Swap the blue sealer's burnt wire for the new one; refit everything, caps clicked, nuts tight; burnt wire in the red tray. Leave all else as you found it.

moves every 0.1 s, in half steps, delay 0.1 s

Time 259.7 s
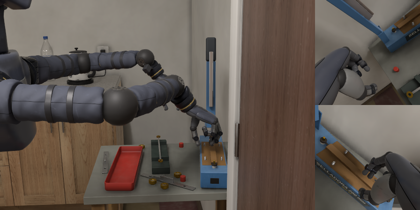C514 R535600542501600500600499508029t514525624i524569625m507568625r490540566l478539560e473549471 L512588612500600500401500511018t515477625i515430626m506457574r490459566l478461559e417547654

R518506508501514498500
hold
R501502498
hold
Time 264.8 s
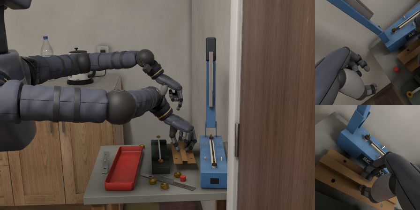C514 R518615565502600500600498498014t515532624i524560626m507561625r490543556l478541551e471556488 L512588612500600500401500511018t515477625i515430626m506457574r490459566l478461559e417547654

R502530501e495522502
R500516500
hold
hold
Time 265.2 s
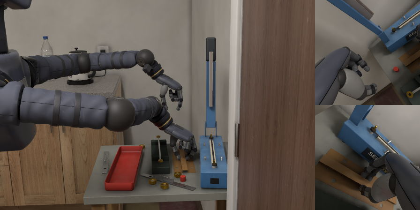C514 R519622565503600500600497497014t515532624i524560626m507561625r490543556l478541551e470560488 L512588612500600500401500511018t515477625i515430626m506457574r490459566l478461559e417547654

hold
hold
R498502499
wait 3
Rt501506499i499496499m499497499 Lt500495499i501506499
Rt500499500i500499500m500499500 Lt501478494i503523493m500500498r500500498l501499499
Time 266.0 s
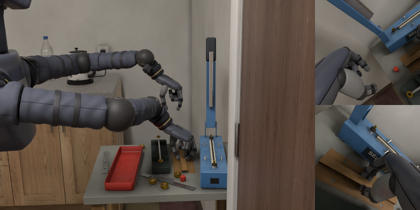C514 R518622565503600500600497497014t515532624i524560626m507561625r490543556l478541551e470560488 L512588612500600500401500511018t515477625i515430626m506457574r490459566l478461559e417547654

Rt500498500i500502500m500502500 Lt500494499i501507499m500499500r500501500l501500500
Rt500497500i500503500m501503500 Lt502479493i503520493m500500498r500500498l501500499
Rt500497500i500504500m500504500 Lt499509503i498489503m500500502r500500501l500500501
Rt500494500i500508500m500506500r500499502l500499502
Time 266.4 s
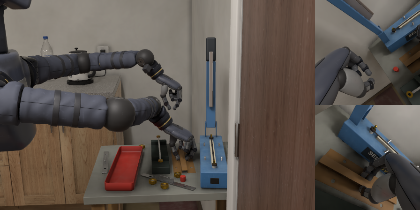C514 R518622565503600500600497497017t515530624i524562626m507562625r490543556l478541551e470560488 L512588612500600500401500511000t516464622i517444623m506456573r490460565l479461559e417547654

Rt500493501i500506500r500497503l500499504 Ll500500501
Rt500492501r500498506l500499503
Rt500493501r500499504l501499505
Rt500493501r500500503
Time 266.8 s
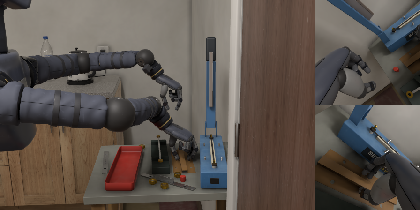C514 R519622565503600500600497497028t515526624i524569626m507568625r490540559l478540554e470560488 L512588612500600500401500511011t515471624i515435625m506457575r490460566l479461560e417547654

R500490500r500500502l501499504
R500470500r500500502
R504444491499500497500t500502500r500500502
R509424476t500505500r500500502
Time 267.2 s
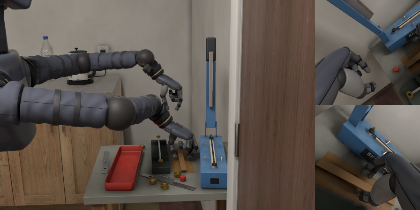C514 R519619565503600500600497497034t515519625i524569626m507568625r490540563l479539559e470559488 L512588612500600500401500511011t515472624i515435625m506457575r490460566l479461560e417547654

R518430451r500500502 L506500487504502500500
R531452424r500500502 L516502466512506497500
R539472406501500498500 L532504440520512494500
R542478400 L545504417528516491500
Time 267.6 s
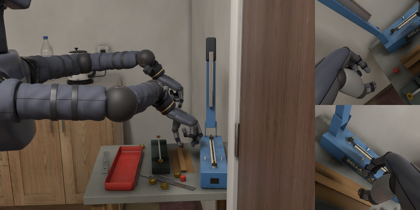C514 R521606557504600500600496497030t515524625i524569626m507568625r490540565l479539559e473551477 L513588611501600502401500512011t515472624i515435625m506457575r490460566l479461560e420547653

R539480401499500497500e496494414 L549506404534518489500
R539480401 L552508398536520488500
R537480405 L560506404535520487500e579488415
R536482409501500498500 L572506416529516489500
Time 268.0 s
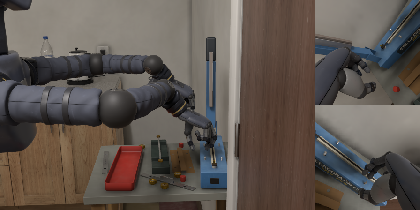C514 R532601532506600500600494497029t515524625i524569626m507568625r490540566l479539559e472549458 L524590590510596527404503527011t515472624i515435625m506457575r490460566l479461560e437547639

R528496425 L580516442519510493500
R520512452 L582532470
R510518478498500499500 L563546492501502498500
L530552503
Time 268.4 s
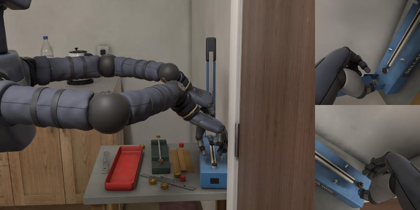C514 R538600516507600500600493497029t515524625i524569626m507568625r490540566l479539559e470548446 L542593577518590540407503536011t515472624i515434625m506457575r490460566l479461560e450547620

R499500502 L506540505
hold
L497502501
hold
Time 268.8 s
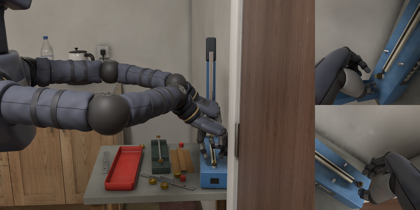C514 R538601516507600499600493497029t515524625i524569626m507568625r490540566l479539559e469548446 L546601577518590540407503536011t515472624i515434625m506457575r490460566l479461560e451551617

hold
hold
hold
R499498502
hold
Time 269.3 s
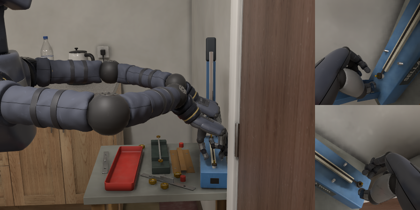C514 R538601515507600500600493497029t515524625i524569626m507568625r490540566l479539559e469548446 L545601577518590540407503536011t515472624i515434625m506457575r490460566l479461560e451552617

hold
L500500500
hold
R500502500t500502499i499498499m499500500 L501502498
R501516498t501509498i499495499m499497499r500500499 L501516498
R503532499t500503500i500498500m500498500r500500501 L503530499
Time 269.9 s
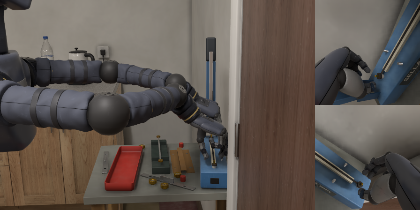C514 R539601516507600500600493497029t515525625i524569626m507568625r490540566l479539559e469548446 L546601577518590540407503536011t515472624i515434625m506457575r490460566l479461560e451552617

R503534499t501511498i499495499m500495499r500500499l500500499 L503532499
R500526500t502522493i499489497m500489497r500500497l500500497 L501524498e503504495
R500512500t500497501i500501501m500500501r499500500l500500501 L498514499
R500504500i501504501r500500501
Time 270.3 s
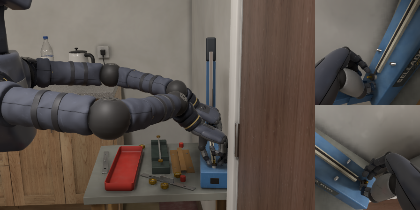C514 R539607516507600500600493497013t516534623i523562624m506563624r490540565l479539558e469551447 L546608577518590540407503536011t515472624i515434625m506457575r490460566l479461560e452554616

Rt498488502i501507502m500506502l500500502
Rt499494500
Rt500498500m500501500
R498500499
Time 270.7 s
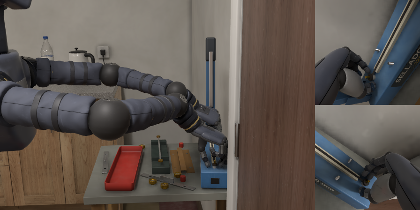C514 R539608516507600500600493497024t515527624i524566625m506567626r490540566l478539560e469551447 L546608577518590540407503536011t515472624i515434625m506457575r490460566l479461560e452554616

hold
R499500497t500501500
hold
hold
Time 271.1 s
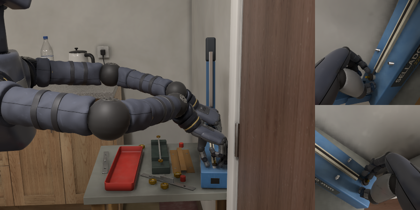C514 R539608515507600500600493497024t515527624i524566626m506567625r490540566l478539560e469552447 L546608577518590540407503536011t515472624i515434625m506457575r490460566l479461560e452554616

hold
Rt499505500i500494500m500495500 Lt500494500i500503501
hold
R501500498t500505500i500494500m500495500 Li500504500
Rt500504500i500494500m500494500 L499500497t501495500i501507500
R500500500t500504500i500494500m500495500 Lt501500500i501507500
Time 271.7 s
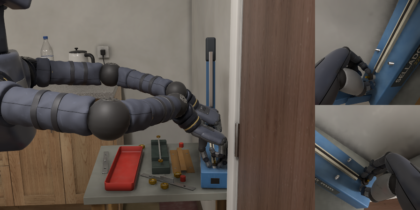C514 R539608515507600500600493497014t515532624i524561626m506562625r490540566l478539560e469552447 L546608577518590540407503536005t515468625i515437626m506457575r490460566l479461560e452554616

Rt500504500i500493500m500494500 Li501506500
Rt500501499i499497499m500499499 L500500500t501495498i501504498m500500499
Rt501505498i499497498m500498498r500500499l501500499 Lt501492498m500500497r500500498l500500498
Ri499498498r500500497l501500497 Lt501490498i501504498r500500497
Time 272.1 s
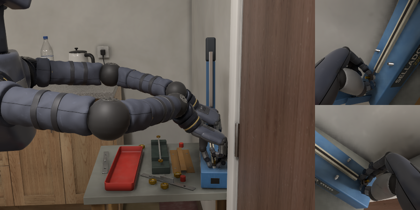C514 R539608515507600500600493497009t515533625i524556627m506558626r490540566l478539560e469551447 L546608576519590540407503536004t515468625i516442626m506457575r490460566l479461560e452554616

R500500500m500498499 Lt500492499i500505499m500500497l501500497
Rr500500497 Li500506499m500500497r500500497
Rt501504499r500501498l500501498 Lm500500497l501499498
hold
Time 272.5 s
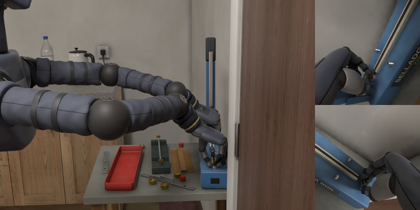C514 R539608515507600500600493497009t515533624i524557625m507558625r490540563l479539557e469552447 L546608577518590540407503536003t514466625i516440626m506456571r490460563l479461557e452554616

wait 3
R502500501
Lt502493498m500500499r500499499l500500499
hold
hold
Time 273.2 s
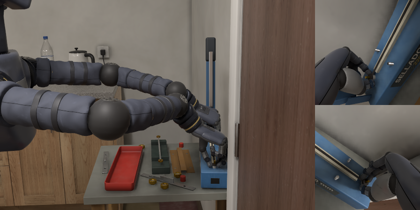C514 R539608515507600500600493497009t515533624i524557625m507558625r490541561l479540555e469552447 L546608577518590540407503536003t514466625i516441626m506456569r490459561l479460555e452554616

R500488500 L500488500
R500478500 L500478500
R500472500 L498472499
R496470500 L496472500
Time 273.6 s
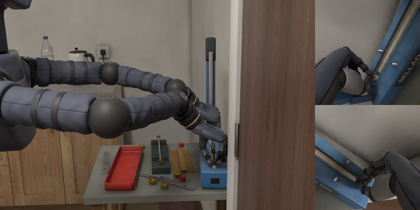C514 R539605515507600500600493497009t515533624i524556625m507558625r490541561l479540555e469550447 L546605577518590540407503536003t515467625i516441626m506456568r490459561l479460555e452553616

R478472496 L478472496
R455478492500498500500 L454476490500498500500
R435490488 L433492487
R423506484 L421508485e481500535
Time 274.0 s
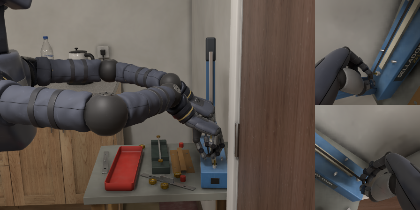C514 R533600514508600500600492498009t515533624i524556625m507558625r490541561l479540555e468548443 L539600575519590540407504535003t515466625i516441626m506456568r490459561l479460555e450551620

R422518484 L417516484502498501500e480502533
R422520484499498502500 L419518485e483504527
R421518485 L419520485
R421518485 L419518485499498502500
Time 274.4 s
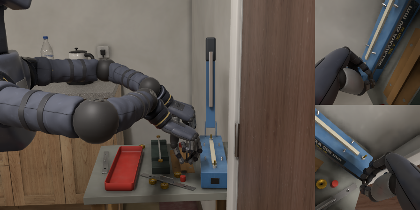C514 R515603510508600500600492499009t515533624i524556625m507558625r490541561l479540555e464549434 L521603572519590540406504535003t515466625i516441626m506456568r490459561l479460555e445551628

R420518492 L416518490
R419520498502498501500 L417518499
R420518507 L418520506500498500500e476508528
R421518514499498502500 L419520513e474508528
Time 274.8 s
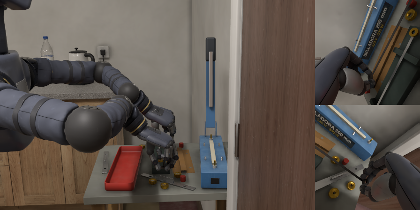C514 R497607509508600501600492500009t515533624i524556625m507558625r490541561l479540555e461551428 L502607570518590540406504534003t515466625i516441626m506456568r490459561l479460555e441554633

R423518519 L419518518e471508529
R423520519 L419520518501498503500
R422518517500498500500 L420518516
R424518516 L423518515
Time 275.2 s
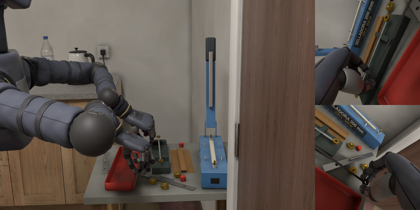C514 R482611512507600500600493500009t515533624i524556625m507558625r490541561l479540555e463555432 L487611574518590540406504533003t515466625i516441626m506456568r490459561l479460555e434556640

R436516514e515514534 L434514514
R453510511e516498532 L451510510500498500500
R475506506e510492520 L473506505
R493502501
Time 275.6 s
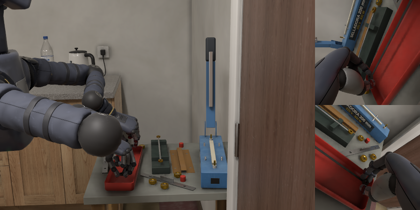C514 R467614515508600501600492501009t515533624i524556625m507558625r490541561l479540555e466558439 L471614577518590540405504532003t515466625i516441626m506456568r490459561l479460555e429560645

hold
hold
Rt500505499i500499500r500500499 L500500500
hold
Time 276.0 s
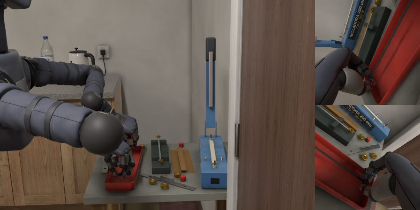C514 R467614515507600500600493501009t515533624i524556625m507558625r490541561l479540555e466557440 L471614577517590541405504532003t515466625i516441626m506456568r490459561l479460555e428560645

R500510500 L501510498
R501526498 L502528496
R501536498 L502536496
R501532498 L501530498e503506497
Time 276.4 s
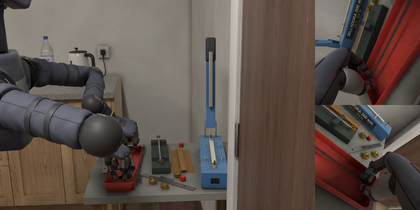C514 R467617515507600500600493501009t514533624i524557626m507558625r490541561l479540555e466559440 L471617577517590541405504532003t515466625i516441626m506456568r490459561l479460555e428561644

R500520500 L500520500e503502499
L500508500500500500500
R500504500
hold
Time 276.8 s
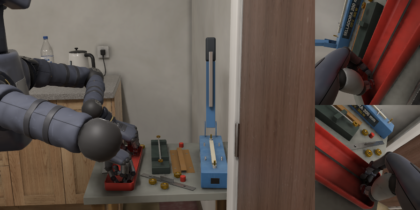C514 R467621515507600501600493501009t514534624i524557626m507559625r490541561l479540555e465561439 L471621576517590541405504532002t514466625i515440626m506456568r490459561l479460555e429563644

R500504500497500501500
hold
hold
Rt501502500m500498500 Lt501497499i500503499
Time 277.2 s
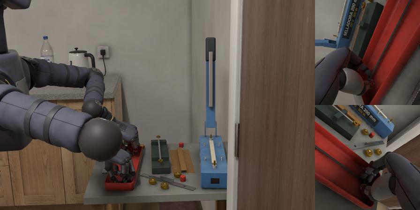C514 R467621515507600500600493501009t514534624i524557626m507559625r490541561l479540555e465561440 L471621576517590541405504532002t514466625i515440626m506456568r490459561l479460555e429563644

Rt501500500i500499500m500499500 Lt500501500i500501500
Rt500498500i500502500m500501500 Lt500502500i500498500
Rt500497500i500503500m500503499 Lt500503500i499497500
Rt500495500i500504499m500504499 Lt500503500i499495500
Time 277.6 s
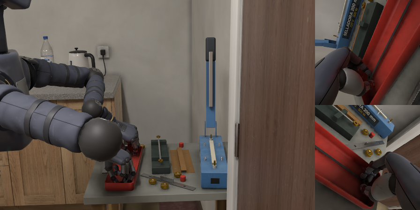C514 R467621515507600500600493501010t515534624i525558626m507560626r490541561l479540555e465561440 L471621576517590541405504532004t513468625i515440626m506456568r490459561l479460555e429563644

Rt500492501i500509500m500507500r500500501l500500501 Lt501507500i499492500m500500502r500500501l500500501
Rt500490501i499507500m500507500r500500502l500500502 Lt502507500r500500502l500501502
Rt501490501m500508501r500499503l500499503 Lt503506500i500494499m500500502l500501504
R502504501500500500500t501490501i499501500m500507501r500499503 Li500499499m500500502r500500502l501501503
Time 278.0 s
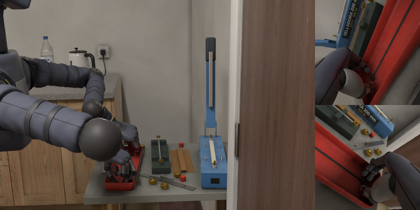C514 R467621515507600500600493501020t515530624i524567626m506563624r491541562l479540556e465561440 L471622576517590541405504532012t513472624i515433626m506456570r490459562l478461556e429563644

Rt501491501m500507501l500499502 L500502500t504503500i500501499m500500502r500500502l500500502
R503490499t501492501m500507501r500500502 Li500502500m500500502r500500502l500500501
R503466499 Lm500500502r500500502l500500501
R519450516500498500500t500505500i500497499m500499500e515444511 L500490500t504502501m500500502
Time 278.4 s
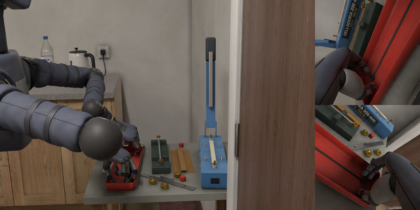C514 R467619515507600500600493501032t516521624i523567626m506569625r491540565l478539559e466561440 L471622576517590541405503532014t514474624i515433625m506456572r490459564l478461559e429563644

R546450539500496500500t501522495i499490497m499490497r499501499l501501499e520434529 L499468502r500501501
R570458559500494500500t503538487i498483494m499481493r500500497l501500497 L511450514t501498500r500501501
R583472569500492500500t500504499i501500500m500499500r500500501l500500501 L534444536500496500500t498497500
R586482571500492500500t499487504i501509503m501506503 L554456554500494500500t498497500
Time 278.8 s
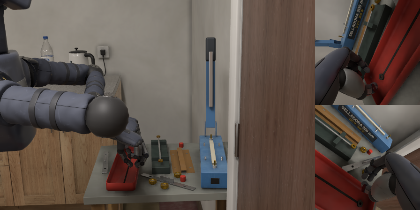C514 R479610525507600500600493505000t517546618i522555622m506557621r490540564l479539557e469550445 L473614578517590541405503532014t517475624i515434625m506457574r490460566l478461559e428560645

R585484568500492500500i501510503l500500502 L568474567500492500500
R573488560501492498500t499490503 L572486573500492500500
R552498544501494498500 L572490573500492500500e476482520
R530502525 L561492563500494500500e487482509
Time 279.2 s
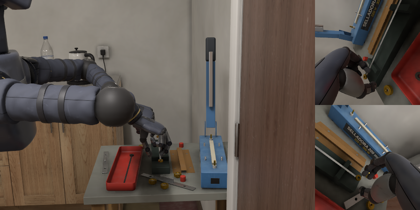C514 R494607537507600500599493510023t515528624i523566625m507566625r490540566l479539559e472547455 L486609591514590542404503527012t515472625i515434625m506457574r490460566l478461559e422554651

R512504508 L545494545500496500500
R503502499 L527496528501496498500
L510496511
hold
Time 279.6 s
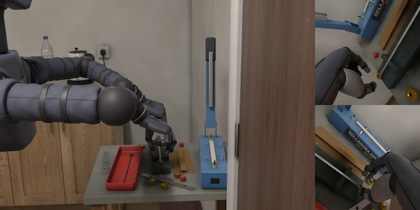C514 R499607541507600500599493511024t515527625i523566625m507567625r490540566l479539559e472547458 L497607602512590542403503522012t515472625i515434625m506457574r490460566l478461559e420551652

hold
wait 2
L501502498
hold
hold
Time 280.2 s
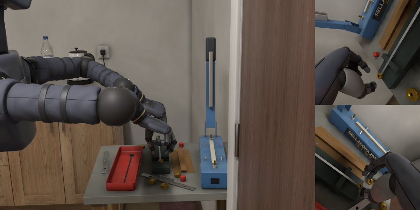C514 R498607541507600500599493511024t515527625i523566625m507567625r490540566l479539559e472547457 L497607602513590543403503522012t515472625i515434625m506457574r490460566l478461559e420551652

L499500497
hold
hold
R498516499 L502516501500502500500
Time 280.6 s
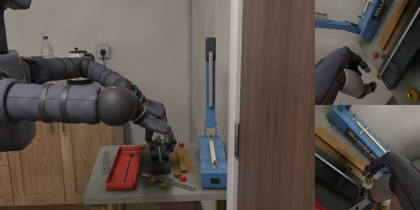C514 R498607541507600500599493511024t515527625i523566625m507567625r490540566l479539559e472547457 L497607602513590543403503522012t515472625i515434625m506457574r490460566l478461559e420551652

R496532498502502501500 L503532499
R498536499 L503534499
R501526498 L502524501
R500514500 L500514500
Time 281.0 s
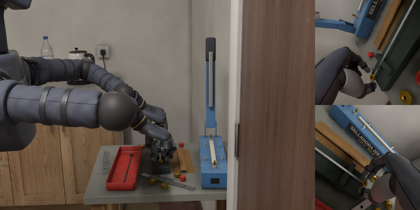C514 R498613540507600501599493510024t515527625i523566625m507567625r490540566l479539559e472550458 L497613602513590542403503523012t515472625i515434625m506457574r490460566l478461559e421554652

L498504499
hold
hold
R501498498t500505500i500496500m500496500 L499500502t500496500i500503500
Rt500506500i500495500m500495500 L501498503t499495500i500504500
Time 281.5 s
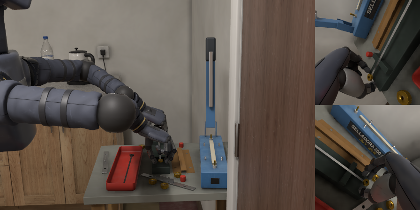C514 R498614541507600501599493510024t515527625i523566625m507567625r490540566l479539559e472551458 L497614602513590542403503523012t515472625i515434625m506457574r490460566l478461559e421555652

R499500497t500506500i500495500m500495500 Li500504500
Rt500505500i500494500m500495500 Lt500495500i501505500
Rt500505500i500495500m500495500 L500500500t500495500i500505500
Rt500505500i500494500m500495500 Lt500495500i500505500
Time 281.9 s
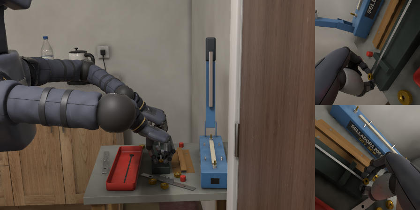C514 R498614540507600501599493510013t515533625i524561626m507562625r490540566l479539559e472551457 L497614602513590542403503523006t515468625i515437625m506456574r490460566l478461559e420555652

Rt500503499i500498499m500499499 Lt500497499i500503499
R500500500t500505498m499498499r500500498l500500498 Lt501496498i501504498m500500498r500500498l500499498
Rr500500497 Lm500500497r500500497l501500497
Rl500500497
